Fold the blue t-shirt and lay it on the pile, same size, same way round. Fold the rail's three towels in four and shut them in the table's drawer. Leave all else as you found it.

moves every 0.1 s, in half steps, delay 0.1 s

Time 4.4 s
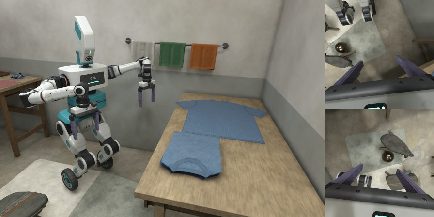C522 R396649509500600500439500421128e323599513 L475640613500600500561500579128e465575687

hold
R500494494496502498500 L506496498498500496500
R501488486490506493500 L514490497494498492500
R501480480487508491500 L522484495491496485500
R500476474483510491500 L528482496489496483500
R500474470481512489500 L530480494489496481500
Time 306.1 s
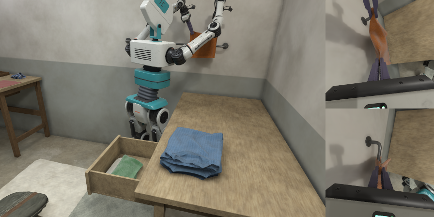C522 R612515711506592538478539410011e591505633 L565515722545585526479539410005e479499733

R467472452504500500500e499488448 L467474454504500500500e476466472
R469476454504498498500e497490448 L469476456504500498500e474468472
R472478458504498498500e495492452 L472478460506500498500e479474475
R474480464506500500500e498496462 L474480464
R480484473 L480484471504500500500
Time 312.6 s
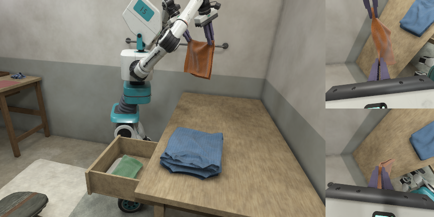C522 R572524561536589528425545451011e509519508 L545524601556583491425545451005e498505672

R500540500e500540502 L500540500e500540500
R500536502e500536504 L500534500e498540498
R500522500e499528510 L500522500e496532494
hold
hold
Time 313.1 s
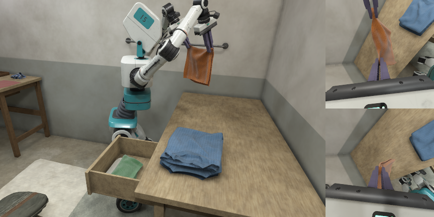C522 R572534561536589528425545451011e509529509 L546534601556583491425545451005e498515671

hold
hold
hold
hold
hold
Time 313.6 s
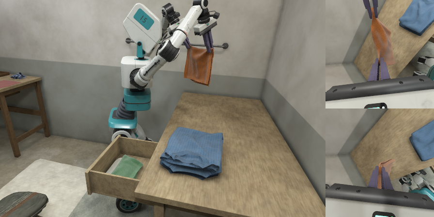C522 R572533561536589528425545451011e509529509 L546533601556583491425545451005e498515671

hold
hold
hold
hold
hold
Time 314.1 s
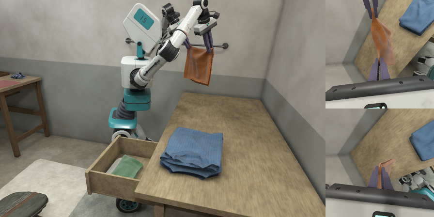C522 R572533561536589528425545451011e509529509 L545534601556583491425545451005e498515671

R512512507500506500500 L517512509500506500500
R525524514502510498500 L537524516502512498500
R537532518502512498500 L555532523502514500500
R539532516502512500500 L561534526502512500500
R543534521502512498500 L566534528502512498500
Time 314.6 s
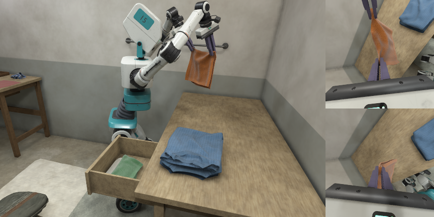C522 R579540564539589526422546459011e512531510 L556540605555582488422546459005e504521678

R549538523502512498500 L572536532500514498500
R553542525502512498500 L578540535500514498500
R557542525504512498500 L582544537502512498500
R557544525504512498500 L584544537502512498500
R559546526502512498500 L586546537502514498500
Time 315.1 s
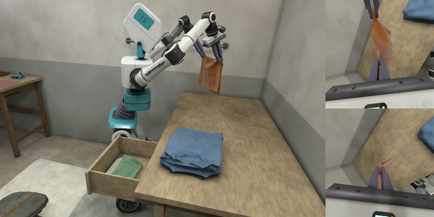C522 R592550570542588523418548468011e517534512 L575550614554582482418548468005e511529686

R558548528502512498500 L588548539502514498500
R558550528502514498500e523508525 L588550537502512498500
R557550525502514498500 L586550537502512498500
R553550525502512498500 L582550535502512498500
R551552523502512498500 L578552535502512496500
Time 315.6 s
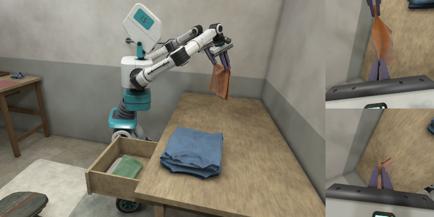C522 R608564577546587519415549479011e524537520 L599564624552582477415548479005e518541689

R549552521502512498500 L572554530502514496500
R545552521502512498500 L564554528502514498500
R539554518502512496500 L557552525500512498500
R531554514502512496500 L547552521502512496500
R525552512504512498500 L539552516502512496500
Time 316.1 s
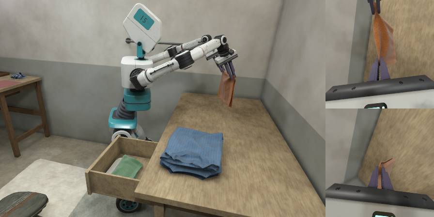C522 R620579583549586515414551490010e531542526 L618579632551581471414550490005e523552687

R517552509504512498500 L527552512502512498500
R510554505502510500500 L516552507502512498500
R500552500500506500500 L502552504502508498500
R490552499500502498500 L490554501
R478554499e492508471 L480554501
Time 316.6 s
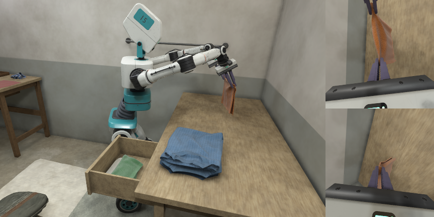C522 R623593585551585513414552499010e534547527 L622593635549581468414552499005e526560689

R472556498 L472556498500500498500
R466556500500500500500 L466556500
R464558500500500498500 L464556500
R458556499 L458556499500502498500
R454554499500500498500 L452556499
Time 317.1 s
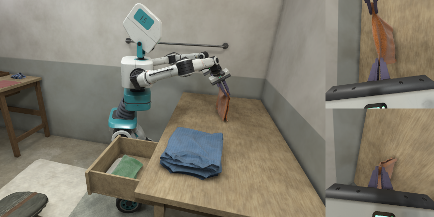C522 R614609584553584513415553499010e532551518 L614609634551580468415553499005e523568702

R446556499500500498500 L446556499498500498500
R440556498500500498500 L440558498500500498500
R436556498500500498500 L436554500
R434554500500500498500 L434552500500502498500
R436552500500500498500 L436550498500502496500e478516533
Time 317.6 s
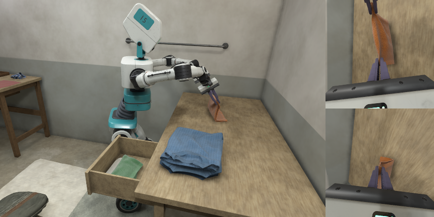C522 R598625584555582513417556499010e528555510 L598624634553579468417556499005e517575714

R440548498500500498500 L438550498500500496500e480516529
R442546499498500498500e497510490 L442546499e480518525
R444544499e498512492 L446544499
R446542501e500514492 L446542501500500498500
R446542499500500500500e502520496 L446544499
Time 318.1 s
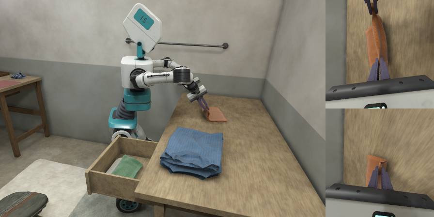C522 R580639584557581513418558499010e527560506 L580639634555577468419558499005e510582723

R446542499500500498500e504522498 L448542499
R448540499500500498500e506522500 L448540499
R452536499500500498500e506522500 L452536499500502498500
R456532499 L456532499
R462528500 L462528502500500498500
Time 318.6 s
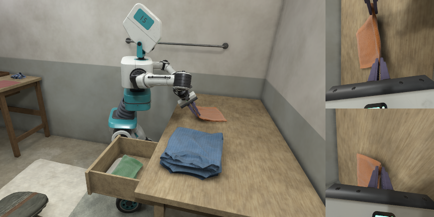C522 R567649584559580513419559499010e528567506 L566649634556576468419559499005e506589727

R470522500500500498500 L470522500
R482514501 L482514499
hold
hold
hold
R504496500500500500510 L504496500500500498510
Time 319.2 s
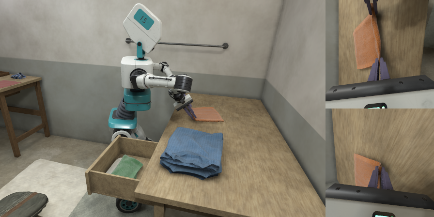C522 R562652584559579513420560499010e529569506 L562652634557576468420560499005e505591728

R506494500500500500518 L508494500500500498523
R506492498 L508492500
R504492498500500500519 L506492500502500500522
R496492500500500502500 L498492500502500502500
R488492501500500504500 L488492499500500504500
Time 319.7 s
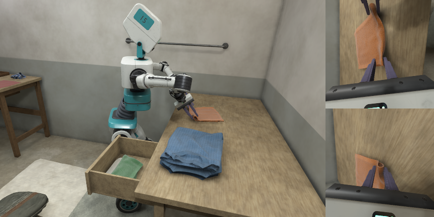C522 R563650584559580513420560499029e529568506 L563650634557576468420560499030e506590727

R478492501500500504500 L480492501500500504500
R474492498500500504505 L476492501500500504504
R476492499500500504500 L474492500500500504500
R484490499500498506503 L478490499500498506504
R494482502497494510500e490474495 L482482497499494510500
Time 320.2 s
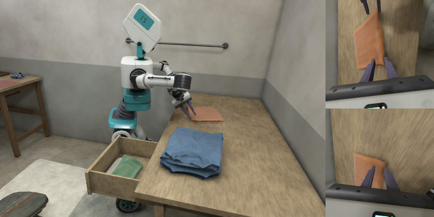C522 R558648584556582513418557499034e528567505 L558648634555578468418557499034e505589729

R504474502497490512504e483464487 L486472497499488512504
R512464503497486512500 L488464497499486514500e517470489
R518458503497486514504 L488460497499484514503e519466485
R520462505497486514500 L492460496499484514500e519468485
R520470505497484514500 L494468496497484514500
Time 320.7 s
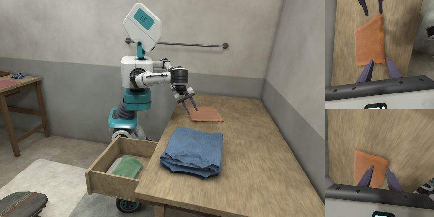C522 R560640584546587516413548490045e523559502 L554640633549583473413548489045e508582726

R524476505495480512500 L496478494495480512500
R528484508496474508503 L496486492495476510504
R532488508494472508500 L499488490496472508500
R535490510494472508500 L499488490494472508500
R537490512494472506500 L497490490494472508500
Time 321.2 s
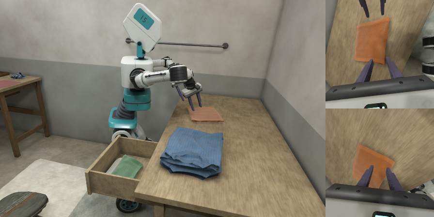C522 R567634586533592520412537469048e523556503 L553634631545587479413538469049e513579720

R539492512494472506504 L497492488494472508504
R541492514492472508500 L497492486494472508500
R541494514492472508500 L497492488494472508500
R539496516494472506500 L497494488494472508500
R539496516494472506504 L497496486494472508503
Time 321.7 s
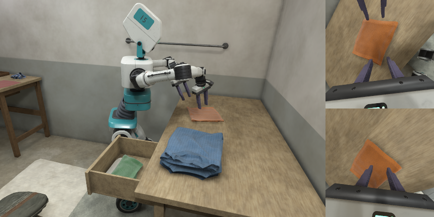C522 R578632590520596520422528445052e529556510 L552632628543589486422529444053e518578713

R535496518494472508500 L497498484496472508500
R531498520494472508500 L499500486496472508500
R527500520492472504500 L499500486494474506500
R523502521492472500500 L501502484492474504503
R521504521492472500500 L505504482492472502500
